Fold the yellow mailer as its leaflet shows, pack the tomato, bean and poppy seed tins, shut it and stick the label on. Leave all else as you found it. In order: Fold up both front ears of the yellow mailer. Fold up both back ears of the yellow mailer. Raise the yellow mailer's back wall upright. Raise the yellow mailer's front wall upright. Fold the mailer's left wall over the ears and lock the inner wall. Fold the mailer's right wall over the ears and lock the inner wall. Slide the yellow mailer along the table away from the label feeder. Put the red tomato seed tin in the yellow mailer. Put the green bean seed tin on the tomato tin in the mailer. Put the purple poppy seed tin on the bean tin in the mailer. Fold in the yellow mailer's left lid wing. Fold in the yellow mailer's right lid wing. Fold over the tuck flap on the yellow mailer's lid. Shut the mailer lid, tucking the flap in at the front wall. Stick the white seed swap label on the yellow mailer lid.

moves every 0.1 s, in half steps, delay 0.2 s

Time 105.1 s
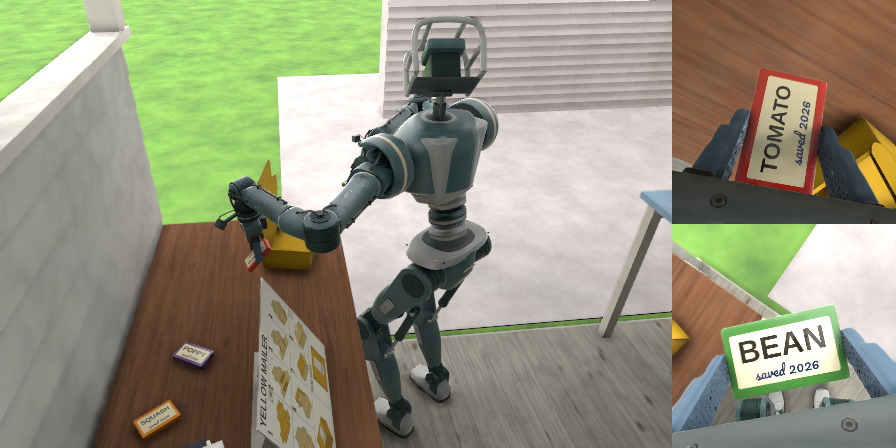C534 R518730663466591525560500580093e581673710 L447723547511599501467502594058e495669493

L538510597503522512500e455496526
L519518601500520520500
L509522603498520525500
L508524603497518528500
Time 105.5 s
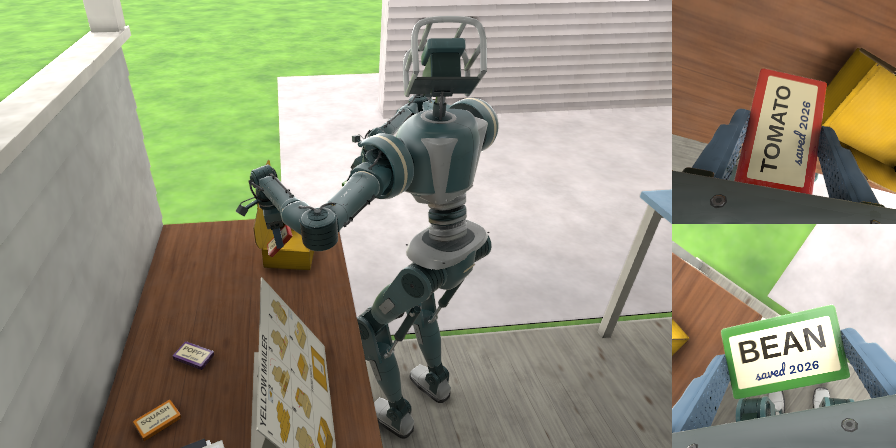C534 R518730663466591525560500580093e581674710 L458723565508600503482499598058e487668498

L511526602498518531500
L518526601499518533500
L530526594499516533500
L541526589499514533500e426496621
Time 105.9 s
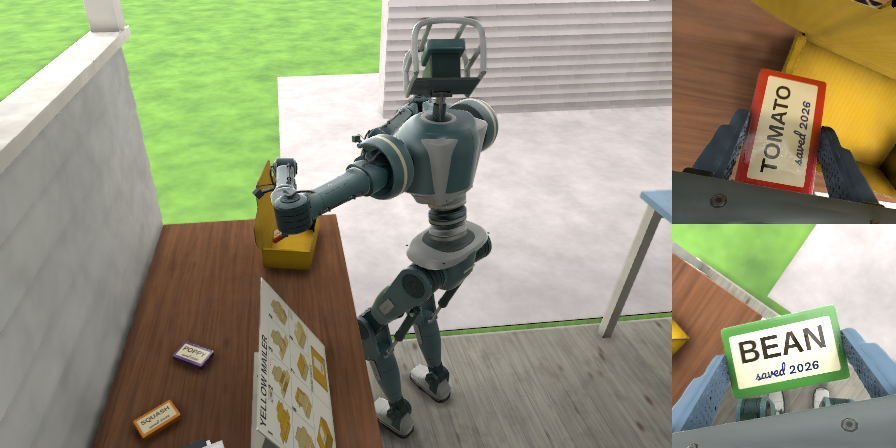C534 R518730663466591525560500580093e581673710 L460729586487599500496499600058e469665515

L552524580502512534500e435500637
L556520569503510533500
L541512544503506523500
hold
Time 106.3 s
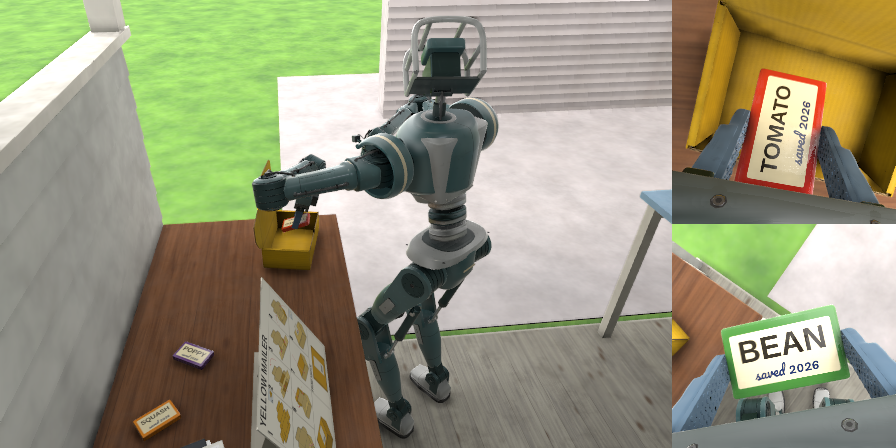C534 R518730663466591525560500580093e581674710 L470734604464593502505500600058e455665543

L500500500502500499500
L497500499
hold
L496502500498500501507
